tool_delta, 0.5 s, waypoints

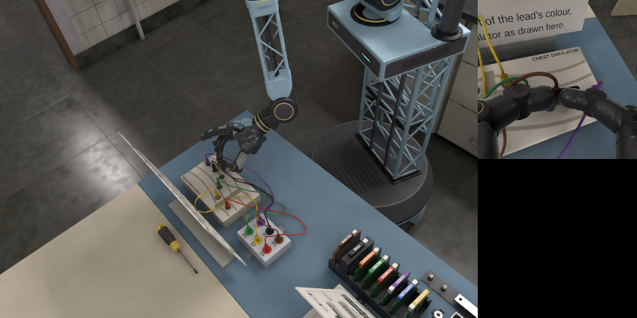R -200 1039 859, -77 61 -18, -30 -10 95, 4, tips 0 -16 158, 30 94 177, 0 12 160, -30 95 177. Base. Camera 1157, -10 77 63, 99 13 0

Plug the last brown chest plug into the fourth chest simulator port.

R486494523504510516496t500510494i500499500m500483490r500499500 B500500500
